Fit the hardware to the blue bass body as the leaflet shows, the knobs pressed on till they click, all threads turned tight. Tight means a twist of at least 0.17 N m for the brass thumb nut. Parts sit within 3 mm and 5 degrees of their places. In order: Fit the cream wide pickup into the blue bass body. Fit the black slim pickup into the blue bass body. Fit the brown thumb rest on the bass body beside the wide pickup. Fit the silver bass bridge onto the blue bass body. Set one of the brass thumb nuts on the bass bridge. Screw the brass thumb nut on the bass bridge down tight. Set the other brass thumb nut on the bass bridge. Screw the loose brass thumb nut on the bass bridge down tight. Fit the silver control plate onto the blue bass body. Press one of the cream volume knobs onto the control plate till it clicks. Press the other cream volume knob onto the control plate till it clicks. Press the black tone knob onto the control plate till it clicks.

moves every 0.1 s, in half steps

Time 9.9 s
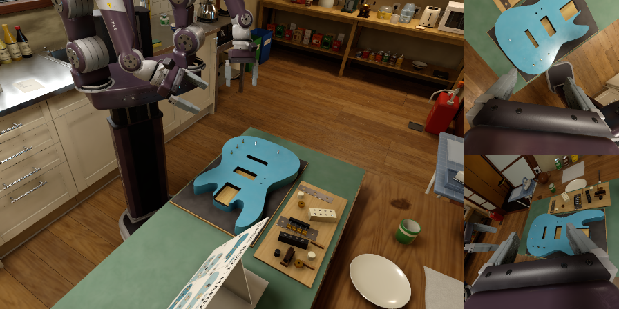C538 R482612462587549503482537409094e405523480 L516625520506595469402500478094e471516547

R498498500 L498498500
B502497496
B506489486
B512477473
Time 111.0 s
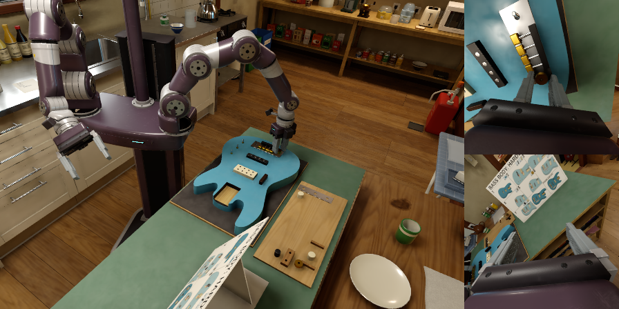C538 R406648414561549437421537452094e366559484 L561688502500600499588501547032e513580495

L498498500502410500500
L498498500500444500500
hold
hold
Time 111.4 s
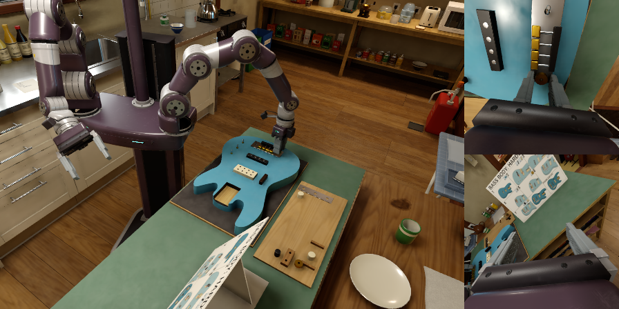C538 R406648414561549437421537452094e366559484 L561688502500600499561500579032e513580495

L498498500500500500485
hold
hold
hold
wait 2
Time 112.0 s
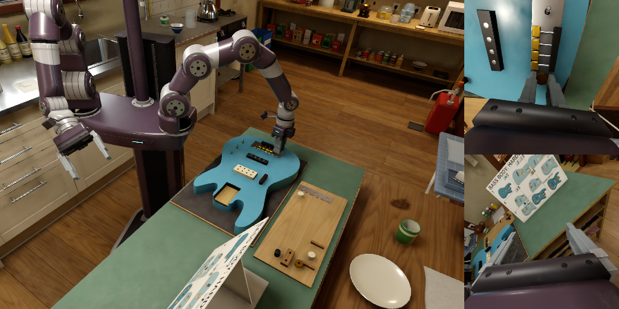C538 R406648414561549437421537452094e366559484 L560688502500600499561501580023e513580495

L498498500500524498500
L498498500500542498500
L498498500500532500500
hold
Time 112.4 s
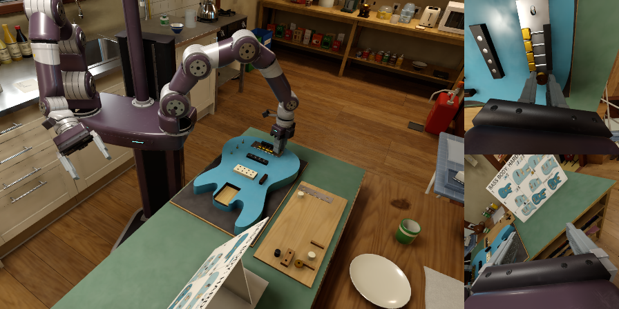C538 R406648414561549437421537452094e366559484 L560688502500600500575500566023e513579495

hold
L498498500500502500510
L498498500500502500507
hold
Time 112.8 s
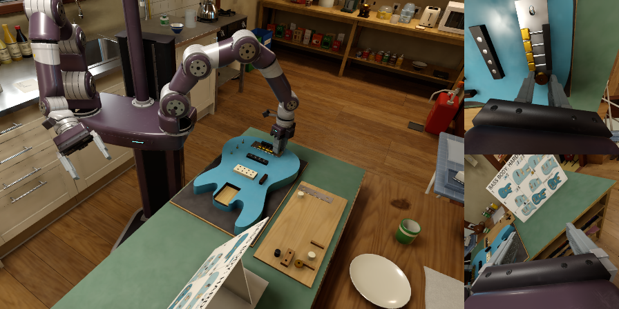C538 R406648414561549437421537452094e366559484 L561688502500600500576500565030e513580495

hold
L498494500
L498476500
L498458496
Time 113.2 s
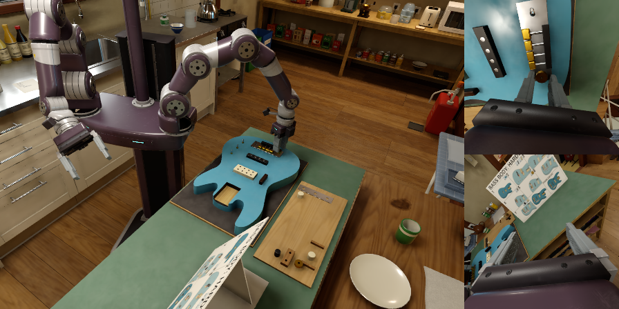C538 R406648414561549437421537452094e366559484 L561685502500600500576500565030e513578495

L500448478496494496500
L500448454493486493500
L499460426493484493500
L500474404495486493506
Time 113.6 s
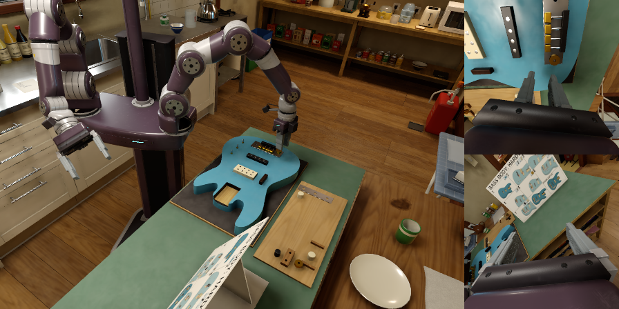C538 R406648415561549437421537452094e366559484 L561675490505600496570499572030e507572491

L501484394494488495500
L501490394492490495500
L499494394492490495500
L499496394494490495500
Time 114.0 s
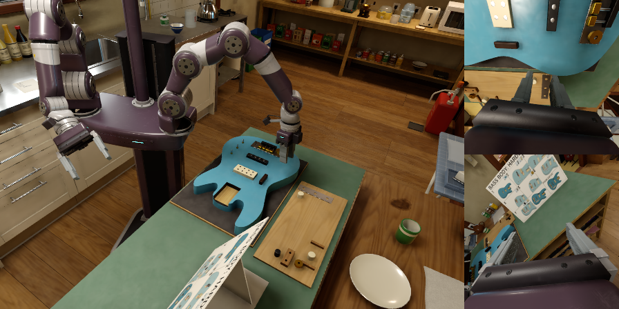C538 R406648414561549437421537452094e366559484 L562673470509599493564500577036e505570480

L499498394494490495500
L499502394495492493500
L502504392495492493500
L502504392494492495500
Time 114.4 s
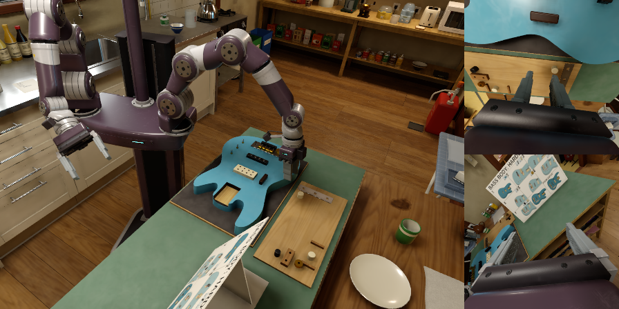C538 R406648414561549437421537452094e366559484 L562674447513599491559499581036e505572469

L501504394494492495500
L501506394495492493500
L499508394495490493500
L499508394495490493500
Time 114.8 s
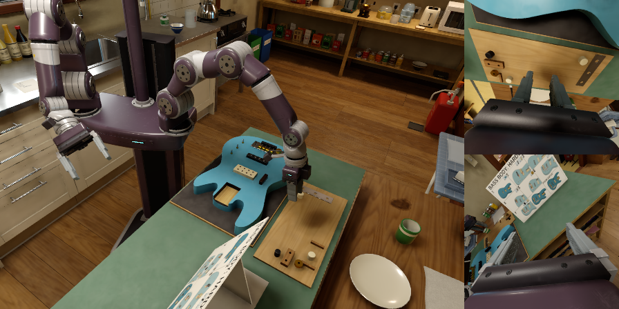C538 R406648414561549437421537452094e366559484 L563675420518598489552499585036e505577458

L501510394495492493500
L501514394497492494500
L503516396495490493500
L501518396495490493500
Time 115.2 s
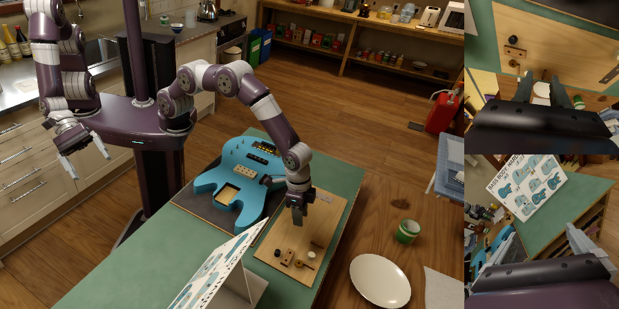C538 R406648414561549437421537452094e366559484 L564679398523597489546499589036e505586445

L501522398495490492500
L503528402495488490500
L503538420495486490500
L503546444495486490500
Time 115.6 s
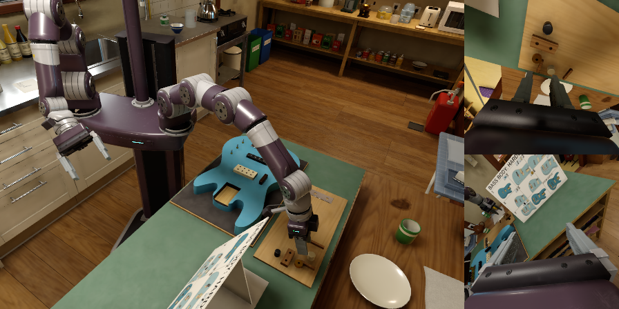C538 R406648414561549438421537452094e366559484 L564686379530595489537499593036e505600433

L501544470495492492500
L499534492
L500518502
hold
